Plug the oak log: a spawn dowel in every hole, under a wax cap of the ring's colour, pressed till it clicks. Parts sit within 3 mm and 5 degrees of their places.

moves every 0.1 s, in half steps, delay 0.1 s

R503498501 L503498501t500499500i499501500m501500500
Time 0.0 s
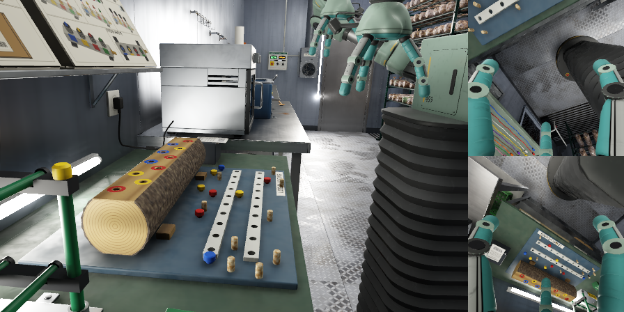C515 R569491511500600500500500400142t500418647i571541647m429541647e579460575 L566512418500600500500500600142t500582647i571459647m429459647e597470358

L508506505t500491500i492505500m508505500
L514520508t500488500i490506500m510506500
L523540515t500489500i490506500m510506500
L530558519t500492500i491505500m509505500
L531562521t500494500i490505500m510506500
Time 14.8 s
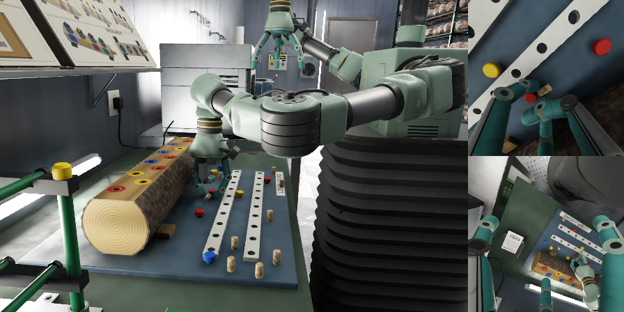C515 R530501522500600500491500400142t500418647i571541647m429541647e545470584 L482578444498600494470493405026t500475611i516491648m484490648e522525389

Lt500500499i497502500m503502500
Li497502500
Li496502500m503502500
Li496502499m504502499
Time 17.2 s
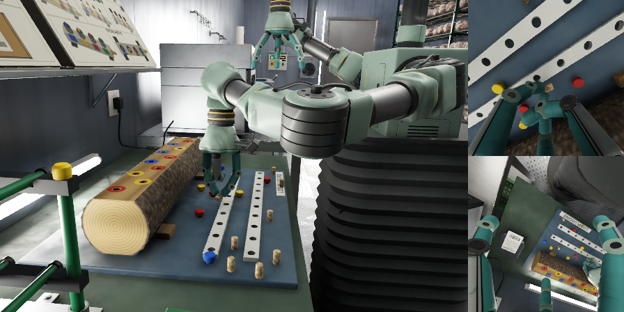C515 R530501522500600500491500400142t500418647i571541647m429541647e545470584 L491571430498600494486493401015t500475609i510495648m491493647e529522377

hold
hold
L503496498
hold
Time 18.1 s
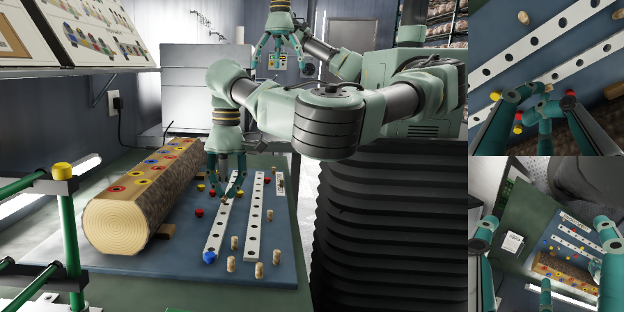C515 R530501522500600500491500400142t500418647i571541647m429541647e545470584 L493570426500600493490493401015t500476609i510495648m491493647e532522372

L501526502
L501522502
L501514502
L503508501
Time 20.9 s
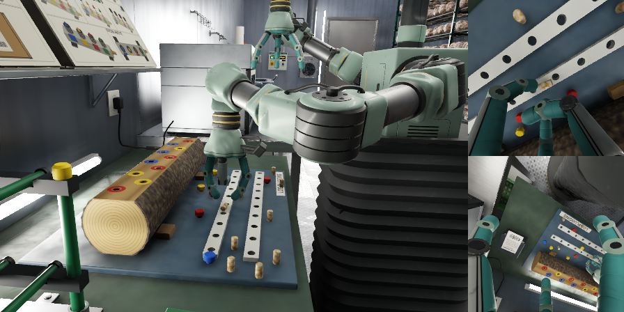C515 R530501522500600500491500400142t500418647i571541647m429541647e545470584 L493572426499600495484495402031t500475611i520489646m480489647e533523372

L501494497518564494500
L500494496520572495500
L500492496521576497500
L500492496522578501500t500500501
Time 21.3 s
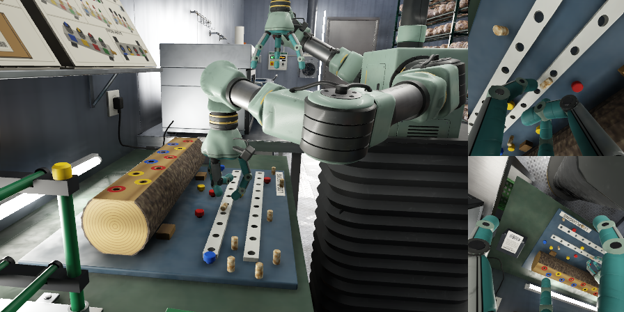C515 R530501522500600500491500400142t500418647i571541647m429541647e545470584 L493571426502600504450505413031t500474610i520489646m480489647e535522369

L500492493523578503500
L500492493524578505500
L500492493523578507500t500500499
L499494494524576509500
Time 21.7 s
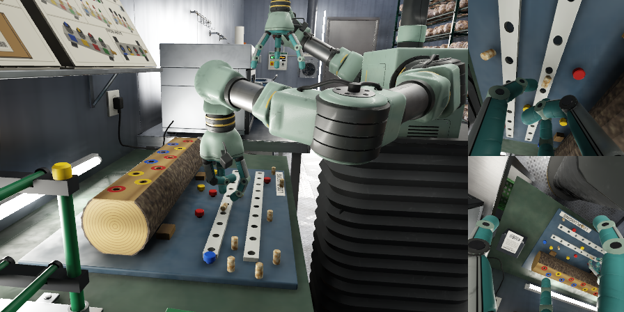C515 R530501522500600500491500400142t500418647i571541647m429541647e545470584 L493570425505599515419513443031t500474611i520489646m480489647e538521366

L500494496525576511500
L500494496526576512500t500500501
L501494495525576515500
L501494495527576519500
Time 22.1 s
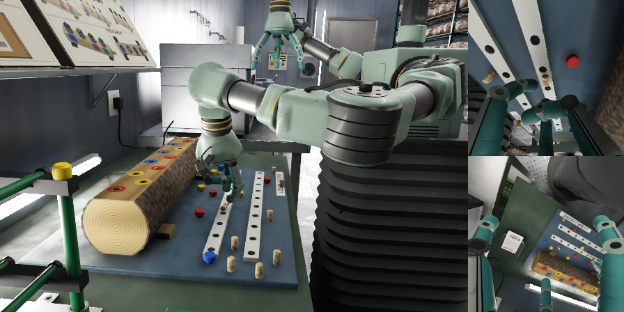C515 R530501522500600500491500400142t500418647i571541647m429541647e545470584 L492569424508596526402512484032t500474610i520489646m480489647e540521363

L501494495527574521500
L501494495528572523500t500500499
L501494495528572523500
L500494496529572525500
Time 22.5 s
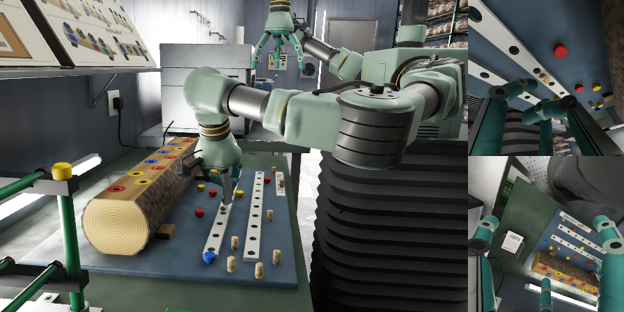C515 R530501522500600500491500400142t500418647i571541647m429541647e545470584 L492569423510593536403500526032t500474610i520489646m480489647e543521361

L500494496528572528500
L500496496530570531500t500500501
L501496495529568534500
L501496495530568535500
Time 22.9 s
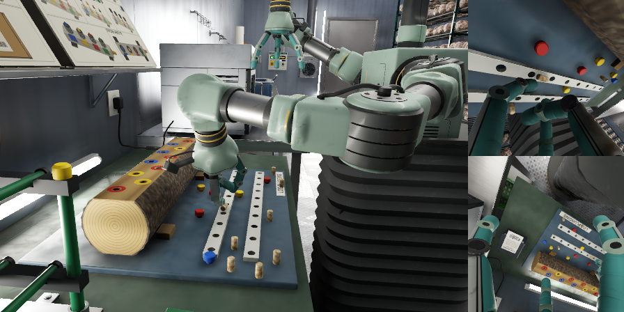C515 R530501522500600500491500400142t500418647i571541647m429541647e545470584 L492568423512588546422480559032t500474611i520489646m480489647e545522360

L501496495531566537500t500500499
L501496495531566537500
L502496496531564540500
L502496496532562542500t500500501
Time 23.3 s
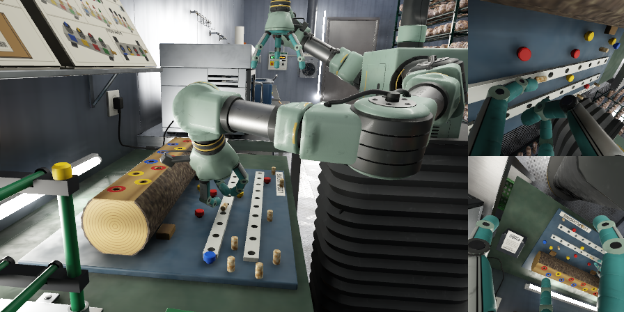C515 R530501522500600500491500400142t500418647i571541647m429541647e545470584 L492568422514582556454455577032t500474610i520489646m480489647e547523358

L502496496530560543500
L502496496530556543500
L502496496528550539500
L503496498526542536500t500500499
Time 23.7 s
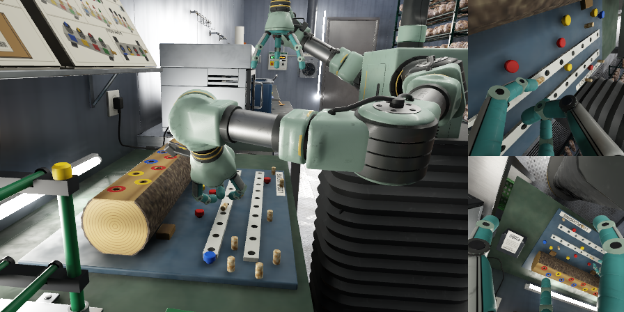C515 R530501522500600500491500400142t500418647i571541647m429541647e545470584 L492568421515575564493436577032t500474611i520489646m480489647e549525357

L502496499519532528500
L503496501
hold
Lt500500501
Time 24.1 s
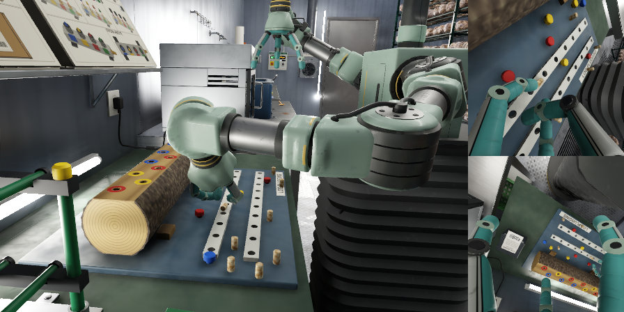C515 R530501522500600500491500400142t500418647i571541647m429541647e545470584 L492568421516571569516429569032t500474610i520489646m480489647e550526357

hold
hold
L502510508500506500500t500500499
L501522513500512500500
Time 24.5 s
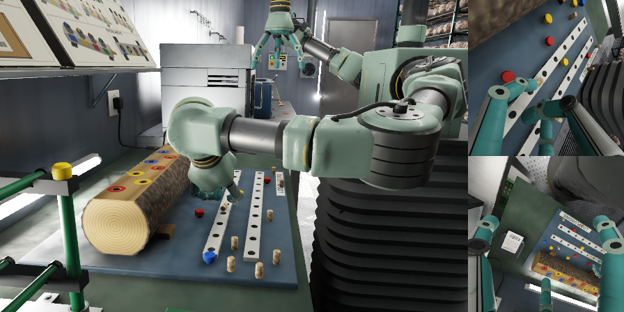C515 R530501522500600500491500400142t500418647i571541647m429541647e545470584 L492568421516571569516429569032t500474611i520489646m480489647e550526357

L503532517
L503534517500508500500t500500501
L505528513
L505520509
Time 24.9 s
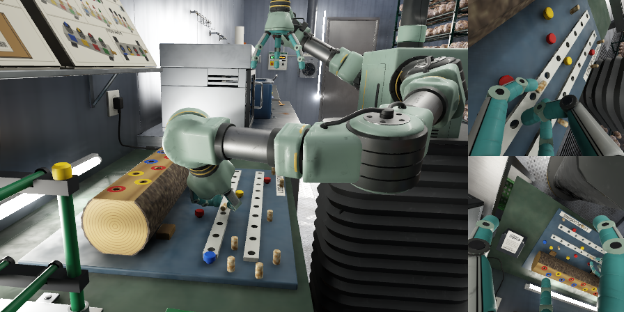C515 R530501522500600500491500400142t500418647i571541647m429541647e545470584 L492573423520571568520429568032t500474610i520489646m480489647e547528359

L504510507
Lt500500499
L502498503
hold
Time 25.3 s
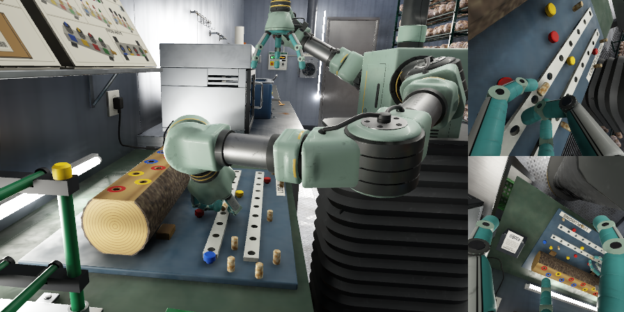C515 R530501522500600500491500400142t500418647i571541647m429541647e545470584 L492575424520571568520429568032t500474611i520489646m480489647e547529359

hold
Lt500500501i497501500m503502500
hold
hold
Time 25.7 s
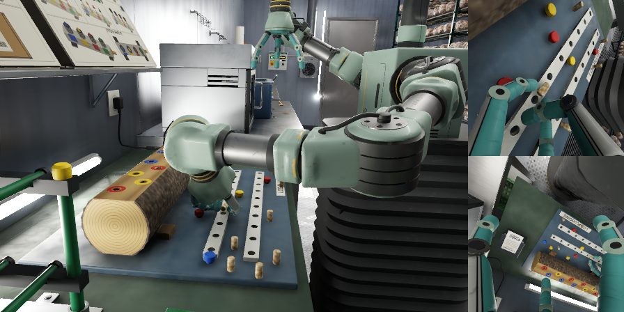C515 R530501522500600500491500400142t500418647i571541647m429541647e545470584 L492575424520571568520429568029t500474611i518490646m482490647e547529359

Lt500500499i497502500m503501500
Lm503501501
Li497502500m503501500
Lt500500501i497502500m503502500
Lm503502500
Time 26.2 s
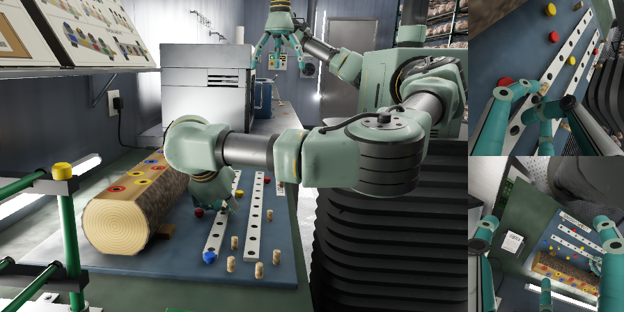C515 R530501522500600500491500400142t500418647i571541647m429541647e545470584 L492575424520571568520429568024t500474610i515491646m485491647e547529359

Li497501500
Li497501500m503502500
Lt500500499i497501500m503502499
Li497502500m504502499
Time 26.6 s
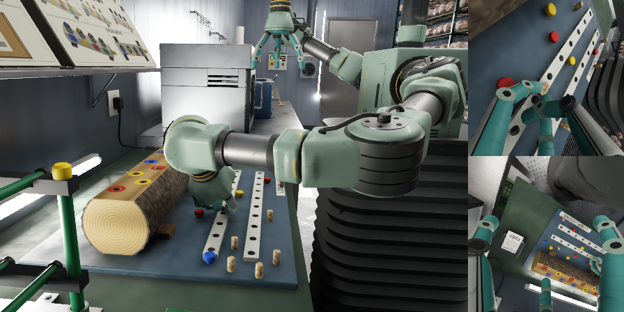C515 R530501522500600500491500400142t500418647i571541647m429541647e545470584 L492575424520571568520429568021t500474611i513493647m488493647e547529359

Lm504502499
Li497502500
Lt500501501m503501500
Li497501500m504501500
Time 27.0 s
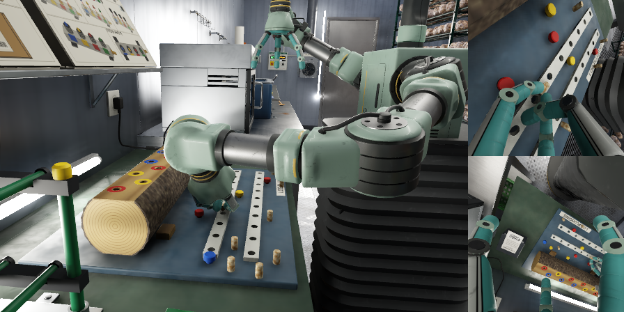C515 R530501522500600500491500400142t500418647i571541647m429541647e545470584 L492575424520571568520429568017t500474610i511494647m490495647e547529359

L503494501t500500499i495500500
L502488499i494500499m505500499
L500480496i493500497m503499498
L500472493
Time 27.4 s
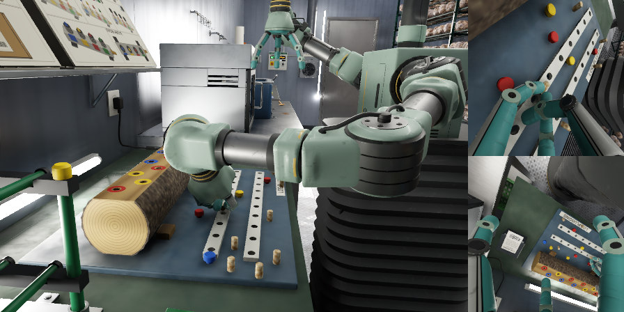C515 R530501522500600500491500400142t500418647i571541647m429541647e545470584 L492574424520571568520429568015t500475610i510495648m491496648e547529359

L500472493
hold
hold
hold
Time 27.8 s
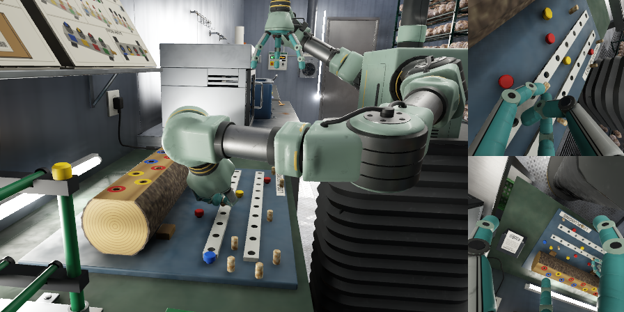C515 R530501522500600500491500400142t500418647i571541647m429541647e545470584 L492571422520571568520429568016t500474609i508495647m490495648e547528359

hold
L501484497
L501474495497500499500
L502472496486498499500
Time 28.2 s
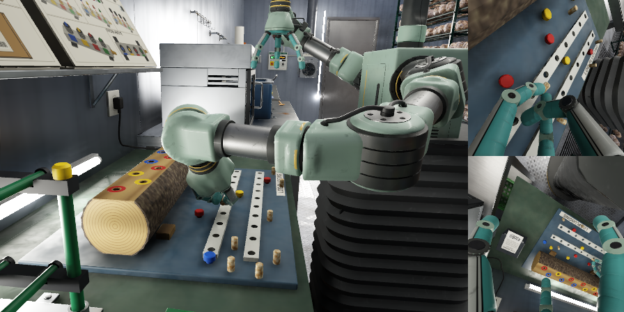C515 R530501522500600500491500400142t500418647i571541647m429541647e545470584 L492569422520571568520429568016t500474609i508495647m490494648e547527359

L504482502472498496500
L506490510456496496500
L507494517445494493500
L511496522435492497500
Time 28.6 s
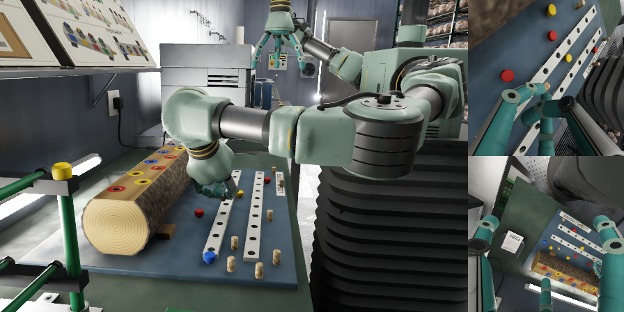C515 R530501522500600500491500400142t500418647i571541647m429541647e545470584 L492568422520580557518440578016t500474609i508495647m490494648e545524359

L514496524428490496500
L516498528425488498500
L517498529423488499500
L518500531425488503500
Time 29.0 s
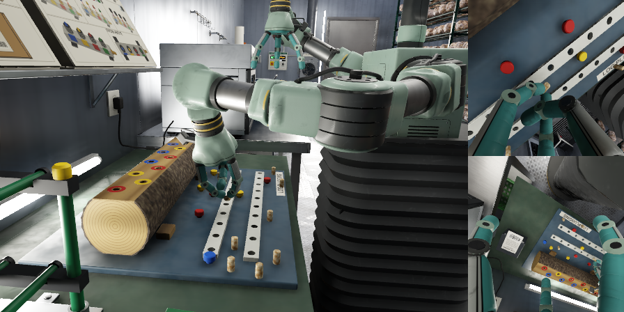C515 R530501522500600500491500400142t500418647i571541647m429541647e545470584 L494568424521595523511474596016t500474609i508495647m490494648e538517365

L520502530424488505500
L520504530425488507500
L522506529423486508500
L522508529424488510500
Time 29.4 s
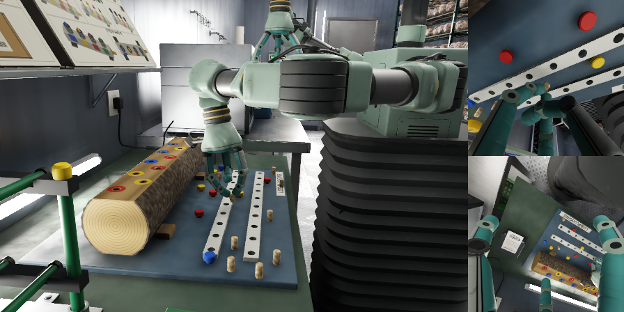C515 R530501522500600500491500400142t500418647i571541647m429541647e545470584 L497569428519597484505516599016t500474609i508495647m490494648e527509378

L521510527424488513500
L520512525428490515500e451460636
L518512522433490516500e459466638
L516510516442492516500e470470630
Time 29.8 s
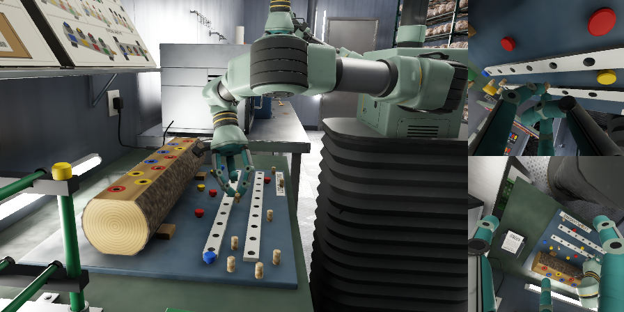C515 R530501522500600500491500400142t500418647i571541647m429541647e545470584 L500571431516583447496554584016t500474609i508495647m490494648e517503398

L514510512452494512500
L510506508468496509500
hold
L503498501494500501500
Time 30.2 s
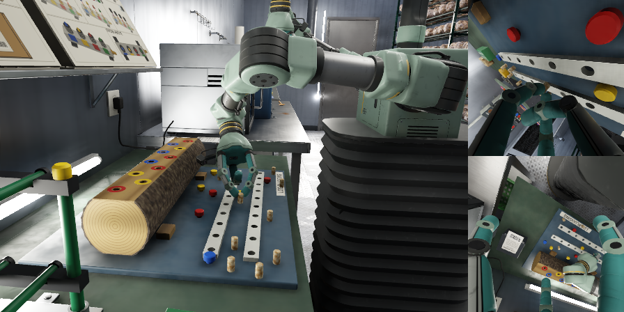C515 R530501522500600500491500400142t500418647i571541647m429541647e545470584 L501572433513568428489574567016t500474609i508495647m490494648e513499416

L503498498
hold
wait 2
L502506499499500503500
L502512499
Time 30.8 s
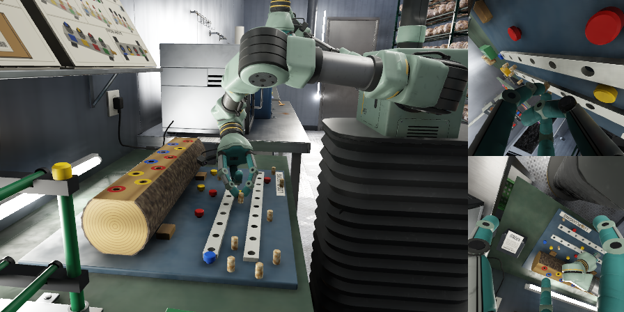C515 R530501522500600500491500400142t500418647i571541647m429541647e545470584 L501572433513567427489575566016t500474609i508495647m490494648e513499418

L504518500498500504500
L503518501496500505500
L503518501
L502516499
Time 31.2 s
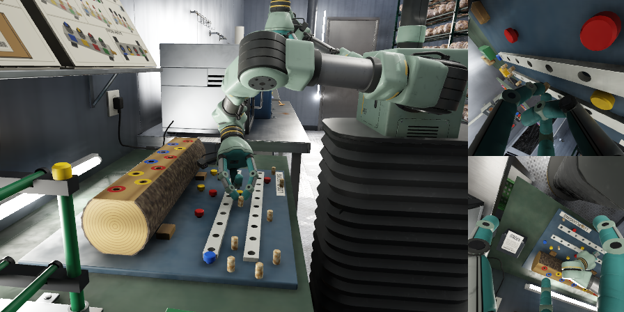C515 R530501522500600500491500400142t500418647i571541647m429541647e545470584 L501575433512566425488575565016t500474609i508495647m490494648e512501419

L502512499
hold
L502502499
hold
